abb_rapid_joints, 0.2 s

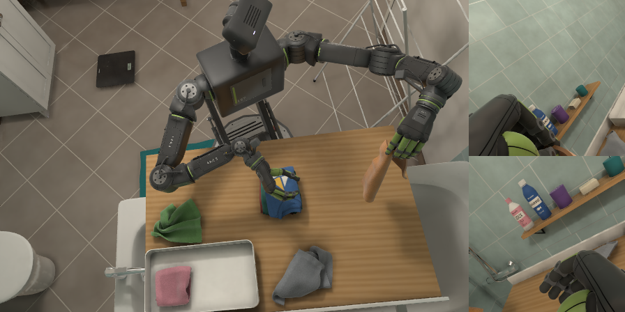R joints 75 44 -74 132 13 -71 153, 505 -34 1073, 52 81 -29, 84 -54 1, 32, tips 15 24 124, 21 70 125, 4 70 125, -13 71 122, -28 72 109. L joints 103 41 -54 57 118 -76 -35, 586 213 1273, 28 -49 -83, -41 72 -56, 0, tips 16 -41 124, 22 -51 126, 3 -47 126, -13 -47 122, -27 -49 109. Torso joints 360. Base. Camera 805 -252 2248, -38 6 -92, 41 90 -11
T_ROB_R: MoveAbsJ [74.9,43.9,-74.1,132.4,13.5,-71.1,152.6], vmax, fine, tool0;
T_ROB_R: g_MoveTo 31.6;
T_ROB_R: Set_thumb [14.8,23.7,124.5];
T_ROB_R: Set_index [20.6,70.2,125.4];
T_ROB_R: Set_middle [3.9,70.3,125.3];
T_ROB_R: Set_ring [-12.7,70.6,121.9];
T_ROB_R: Set_little [-27.7,72.5,109.0];
T_ROB_L: MoveAbsJ [102.8,41.3,-53.7,57.3,118.1,-75.9,-34.6], vmax, fine, tool0;
T_ROB_L: g_MoveTo 0.0;
T_ROB_L: Set_thumb [16.2,-40.9,124.1];
T_ROB_L: Set_index [21.8,-51.1,125.9];
T_ROB_L: Set_middle [2.6,-46.8,125.6];
T_ROB_L: Set_ring [-12.7,-46.9,121.9];
T_ROB_L: Set_little [-27.2,-49.3,109.4];
Set_torso [360.1];
Set_base [0.0,0.0,0.0];

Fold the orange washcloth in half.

T_ROB_R: g_MoveTo 31.7;
T_ROB_R: Set_thumb [14.9,23.5,124.5];
T_ROB_R: Set_middle [4.0,69.8,125.5];
T_ROB_R: Set_little [-27.7,71.8,109.0];
T_ROB_L: MoveAbsJ [102.8,41.3,-53.7,57.4,118.1,-75.8,-34.5], vmax, fine, tool0;
T_ROB_L: Set_thumb [20.7,-78.5,102.3];
T_ROB_L: Set_index [18.0,-27.4,113.9];
T_ROB_L: Set_middle [5.5,-36.0,119.4];
T_ROB_L: Set_little [-27.1,-49.3,109.4];
